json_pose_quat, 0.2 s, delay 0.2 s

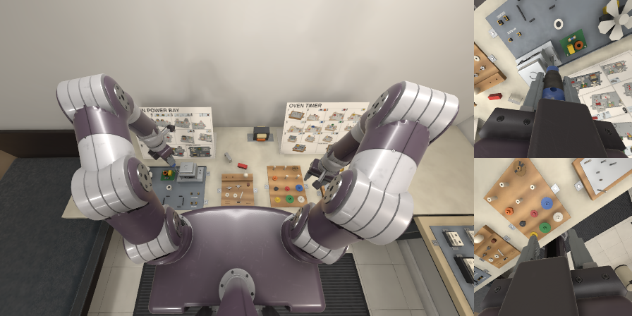R 309 -329 208, 0 0 -100, -47 -88 0, 52. L 412 305 208, 1 0 -100, 62 79 0, 32. Base. Camera 32 -1 907, 48 0 -87, -1 -100 0
{"right": {"position": [0.309, -0.329, 0.208], "rotation": [0.001, 0.971, -0.240, 0.002], "gripper": 0.052}, "left": {"position": [0.412, 0.305, 0.208], "rotation": [0.003, 0.325, 0.946, 0.000], "gripper": 0.032}, "base": [0.000, 0.000, 0.000]}

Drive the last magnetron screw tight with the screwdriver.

{"right": {"position": [0.309, -0.330, 0.208]}, "left": {"position": [0.412, 0.308, 0.206], "rotation": [-0.001, 0.394, 0.919, -0.002], "gripper": 0.000}}
